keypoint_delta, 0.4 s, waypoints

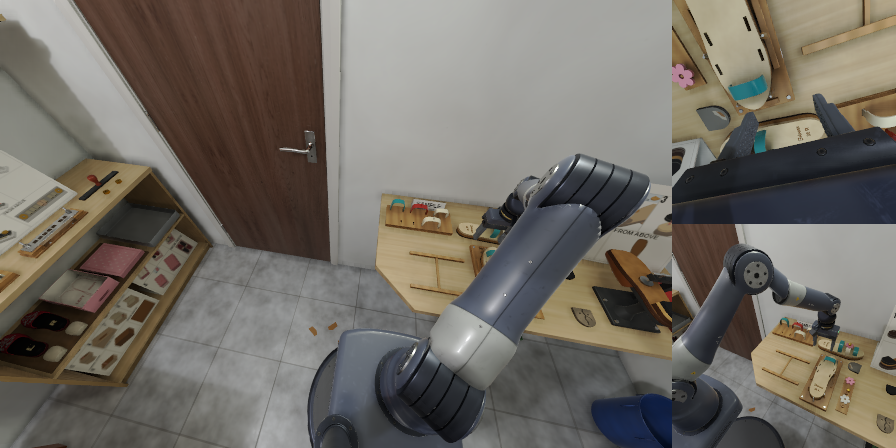R 535 651 441, 0 100 0, -98 0 20, 71. Base. Camera 760, 0 79 61, 100 0 0

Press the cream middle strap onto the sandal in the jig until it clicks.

R407498581506501498494501499 B500500500
